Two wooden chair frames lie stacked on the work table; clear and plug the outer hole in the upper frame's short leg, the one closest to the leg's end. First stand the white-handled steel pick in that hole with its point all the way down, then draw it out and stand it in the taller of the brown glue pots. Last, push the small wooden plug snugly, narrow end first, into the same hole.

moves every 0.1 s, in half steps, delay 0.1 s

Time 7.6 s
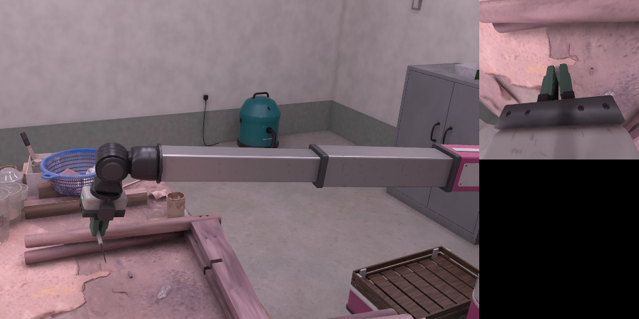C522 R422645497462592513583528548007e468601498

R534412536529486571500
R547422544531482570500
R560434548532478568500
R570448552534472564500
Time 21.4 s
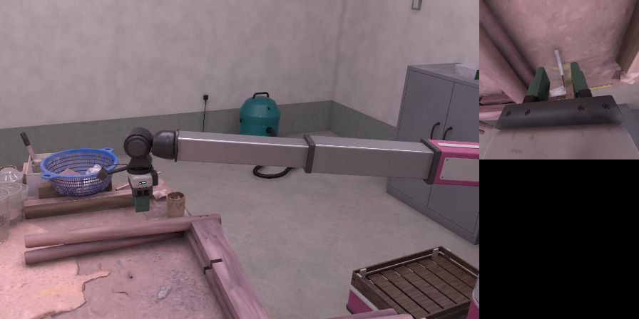C522 R436661550500600500464500593038e462613553

R502534500498500500493
R502552500
R502558502
R504550499
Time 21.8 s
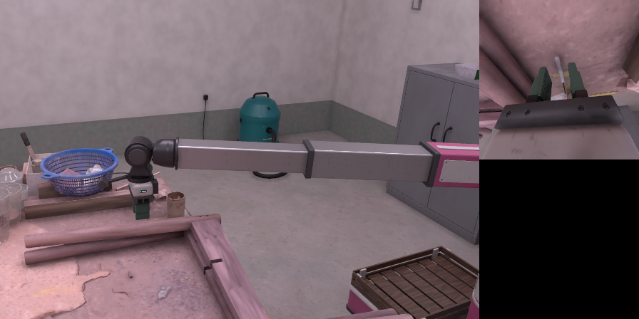C522 R437671550500600500464500593031e462622554

R502532500
R502514500
R500504502
hold
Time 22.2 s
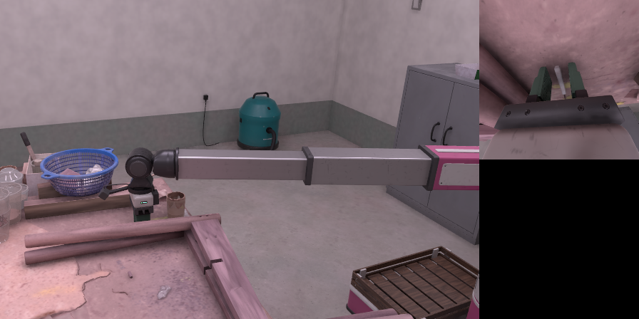C522 R437676550500600500464500593031e463627553

hold
R502496502500500500468
hold
hold
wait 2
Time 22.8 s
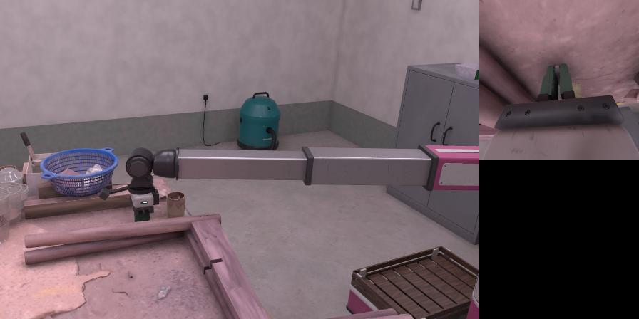C522 R437676550500600500464500593007e463627553

hold
R500494500
R497484496
R497470492
R494450489
R494430487
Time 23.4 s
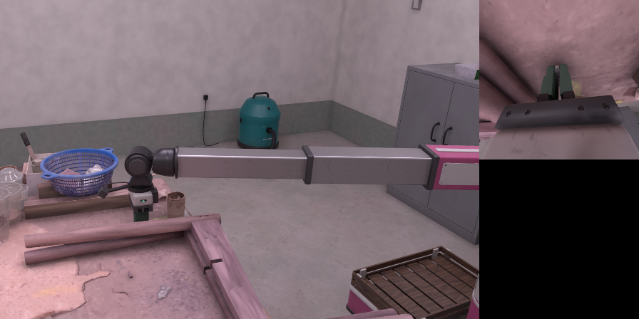C522 R436673549500600500464500593007e462622552

R497408490497500507500
R499396496492498515500
R500400500483494535500
R498410500475490552500
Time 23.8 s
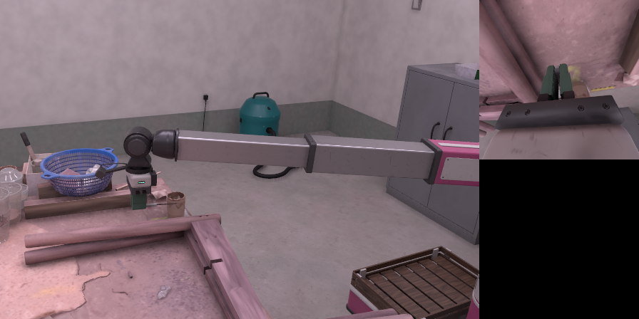C522 R435654547492600496463501593007e466605553

R498416500471490563500
R500416502469494565500
R506418511471498565500
R513420522473502567500
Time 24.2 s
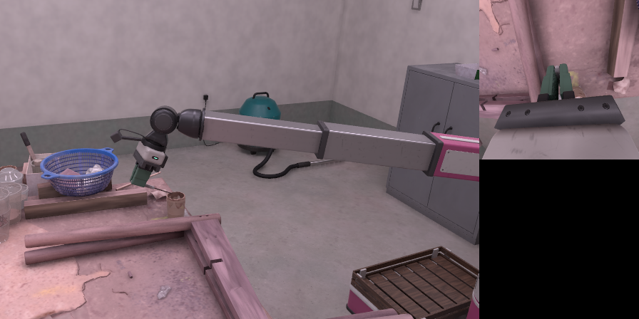C522 R435638547453585475457503590007e486598563

R527432534475510566500
R541448547477514564500
R553474557483516551500
R555498559489514534500
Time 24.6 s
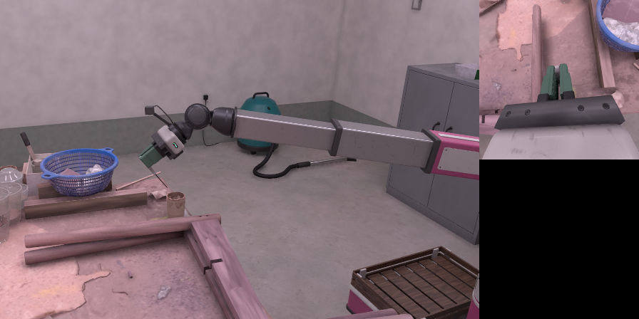C522 R441625555420550468463500593007e508604573

R541516543494510517500
R522524525497504505500
R508518511
hold
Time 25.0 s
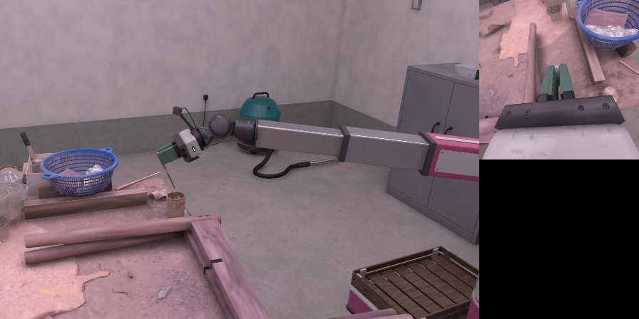C522 R448629562413540471469500595007e516611577

hold
hold
R502514502
R505536503
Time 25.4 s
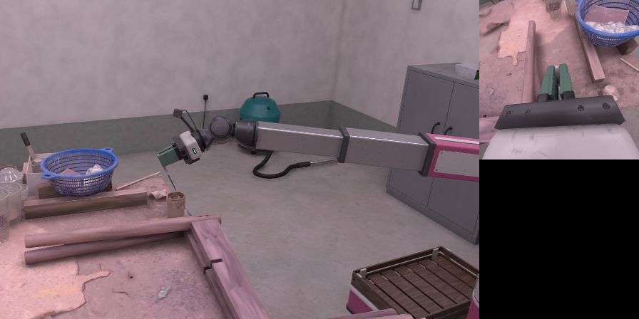C522 R448631562413541471468500595007e516612577

R511560506
R515570508
R515566506
R513556504
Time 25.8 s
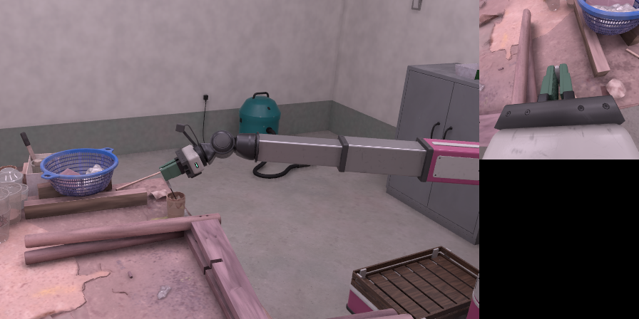C522 R450644563413541471468500595007e518624578

R508538503
R507524503
hold
R502500502
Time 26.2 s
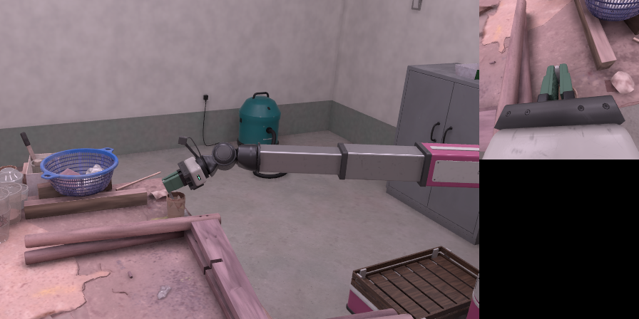C522 R451650564413540471469501595007e520630579

hold
hold
R502498502500500500525
R502496502
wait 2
R500494500
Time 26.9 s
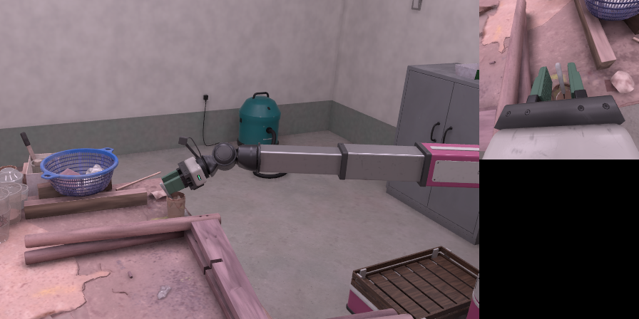C522 R452650564413540471469501595032e520630579

hold
hold
R502496502
hold
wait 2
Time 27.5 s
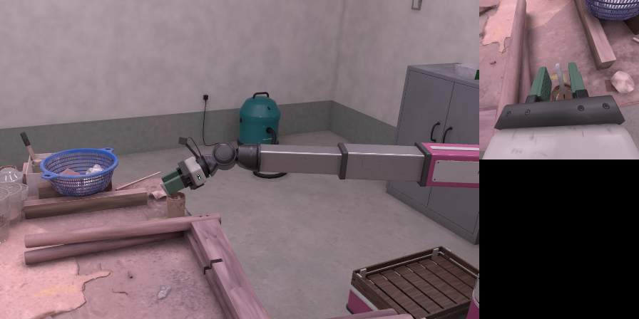C522 R452650564413540471469501595032e520629578

R500476502
R500450500502498502500
R499422496507496503500
R498408488515490506500
R496422472534478509500
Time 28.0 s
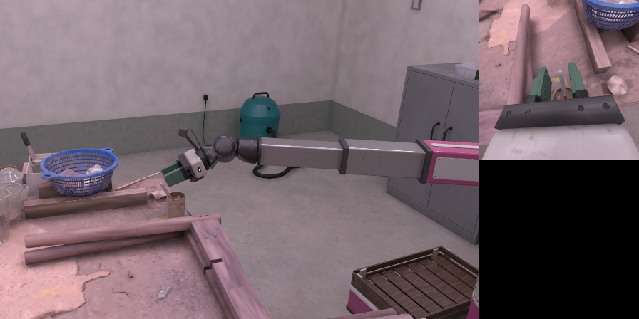C522 R451639563413540471467497594032e519617578

R492452457552468511500
R489478453560462509500
R492494459562460509500
R494500462562458509500
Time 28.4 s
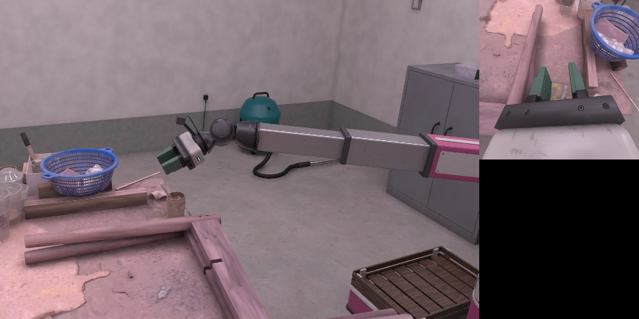C522 R449631554418546467448462577032e515609571

R494500462560456509500
R493500465558456510500
R493502467558456512500
R495502466558454512500
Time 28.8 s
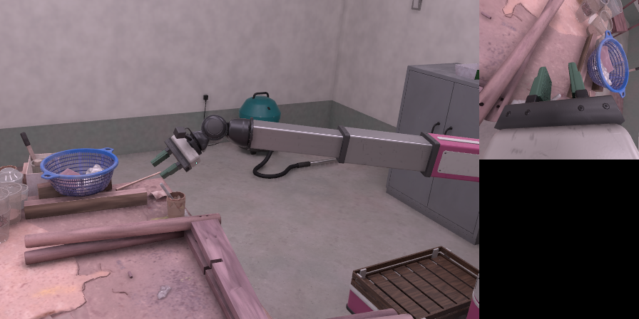C522 R448632546425555464434433535032e510606565

R495502464556452510500
R495502464554450508500
R495502464554450510500
R495502466552448511500
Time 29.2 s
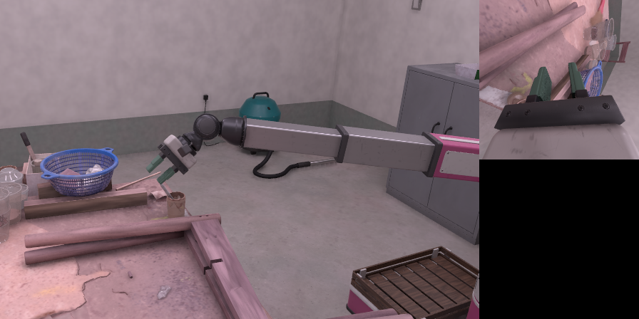C522 R447633539433564463437424483032e505603559

R495502466552446511500
R495500466550446509500
R495500464550446509500
R493500467548444509500
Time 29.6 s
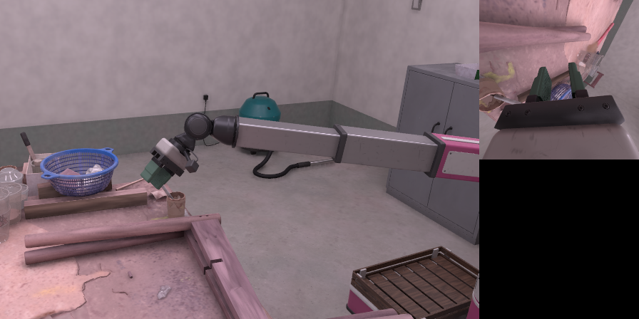C522 R446634531441573465458435436032e499600551

R495500464546442509503
R495500464546440507500
R495502464544440508500
R493502469541440506500
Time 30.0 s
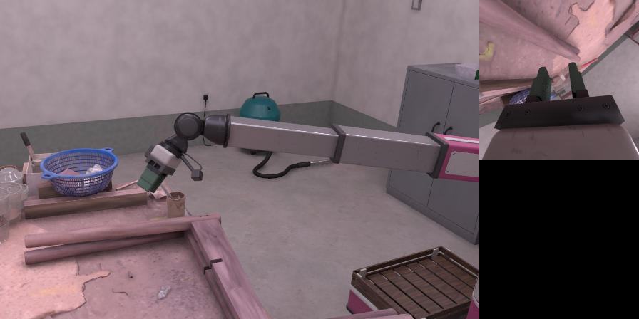C522 R444635524450581468495461408035e493598543

R495500466541438506500
R495500466539436506500
R495502464539436504500
R495504468537436503500
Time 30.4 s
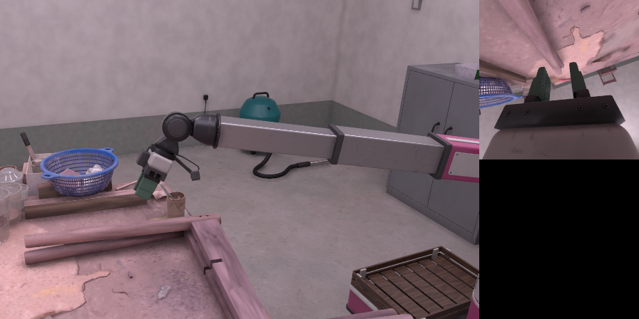C522 R443636517460587472538489408035e487595534

R495506466535434501500
R495508466533434501500
R495510466532432499500
R496512470532432497500
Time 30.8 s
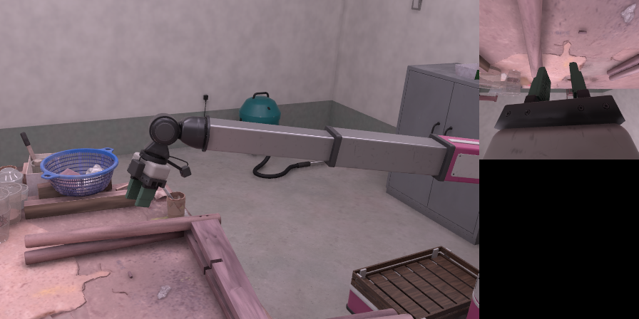C522 R442638509470593479576510435035e481595524

R496514470530432496500
R496518470527432494500
R496520474525430494500
R497524476523430493500
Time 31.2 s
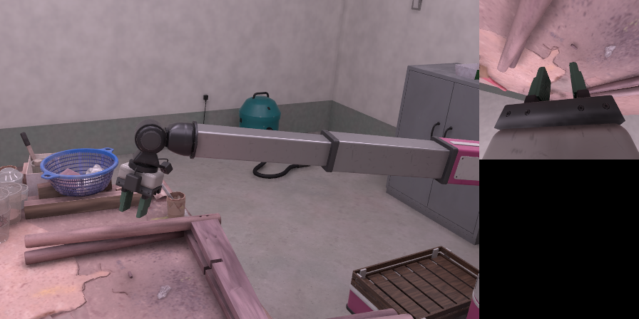C522 R441642503482597487597516482035e474597515

R499530476523430489500
R498544474520430485500
R498558474518434483500
R497574480510454488500
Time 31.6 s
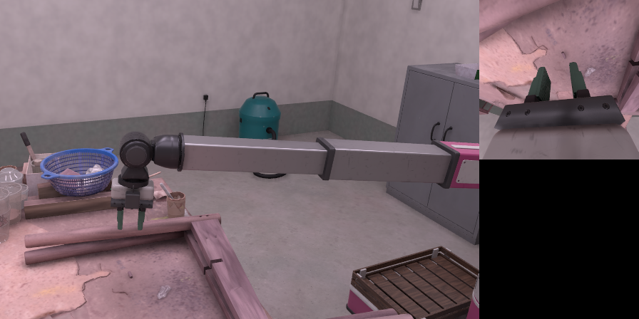C522 R440651497494600496594507533035e467605505

R498580484505476493500
R499570492501492496500
R499548494
R500522498
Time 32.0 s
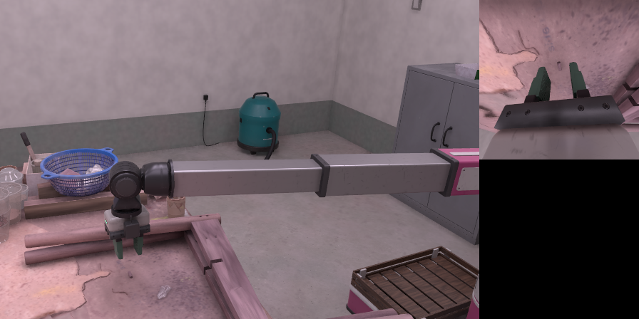C522 R440666494500600500588500548035e464618502

hold
hold
hold
hold
R500508502500502500497
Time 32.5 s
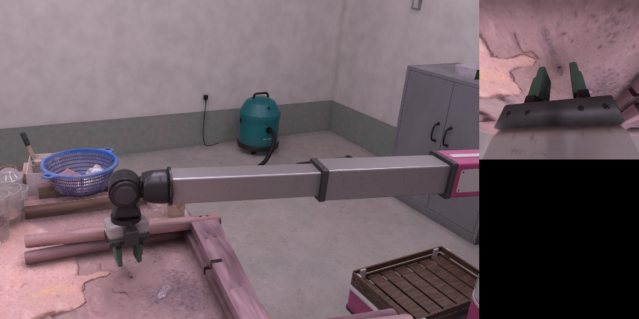C522 R440668494500600500588500548035e464619502

R501518504500504500491
R501528504500506500500
R500528502500504500497
R500524502
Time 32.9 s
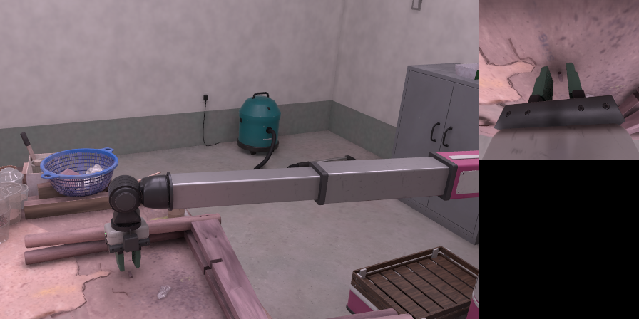C522 R439674494500600500589500545024e464625502

R500516502
hold
hold
hold
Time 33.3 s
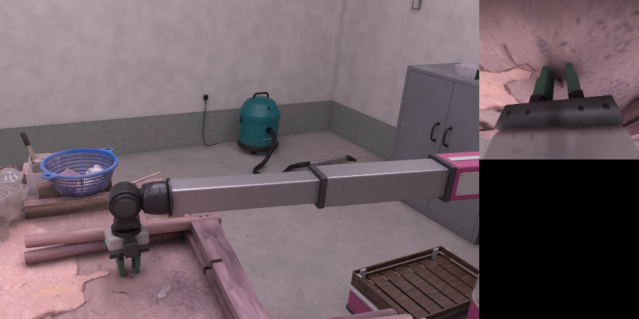C522 R439676494500600500589500545024e464627502

R502500500
R502500500500500500476
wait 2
R502500502
R502498502
R503486504
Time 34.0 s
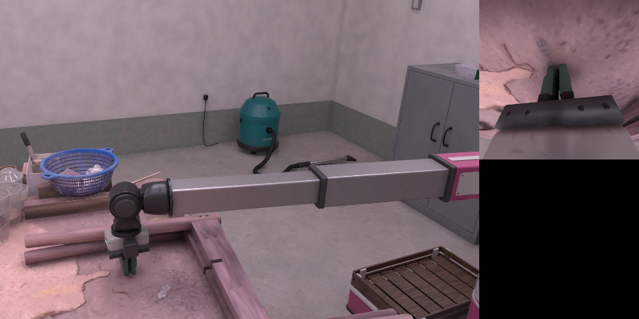C522 R439676494500600500589500545006e464627502

R505468505
R507442509501500504500
R510422513502500512500
R513410520509498533500
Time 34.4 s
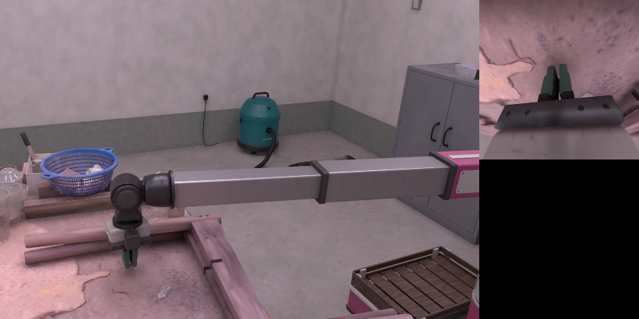C522 R441667495497600501589503545006e467618503

R518408530516494554500
R523418535520490568500
R524430539523486571500
R528442542524482569500
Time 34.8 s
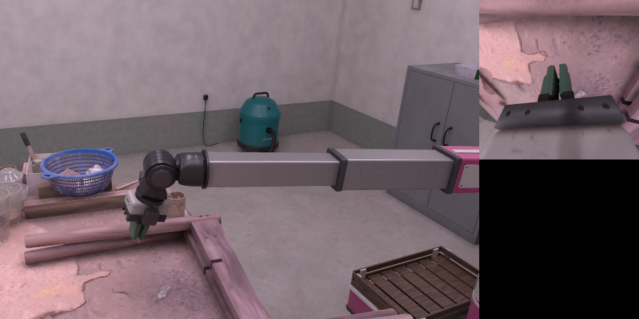C522 R444651502455589511578533553006e491608505

R535448545528478569500
R542456550530476566500
R546464552532472564500
R550472553533468562500
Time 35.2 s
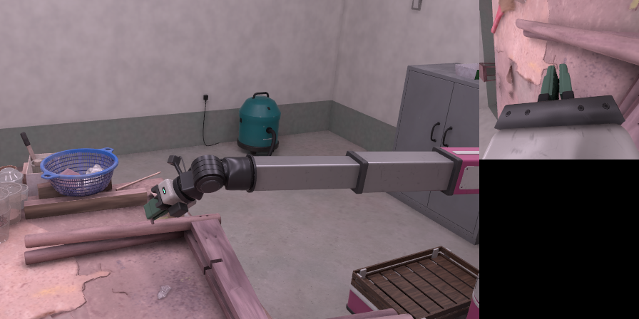C522 R452642512418555515547550572006e517615513

R554476553535464558500
R556482552536460553500
R558486552538456549500
R560488550539454545500
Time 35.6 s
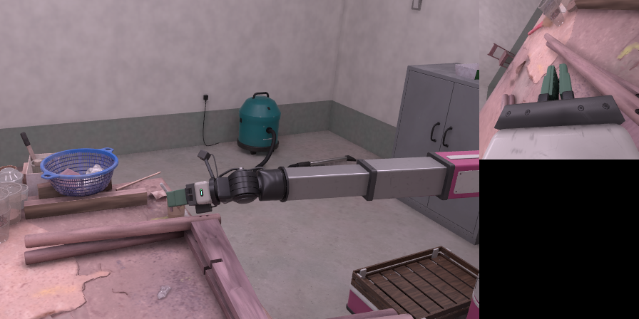C522 R463639523402518498505540592006e536629530

R562490548540454541500
R564492549539452535500
R568500553539454529500
R564522547529464516500
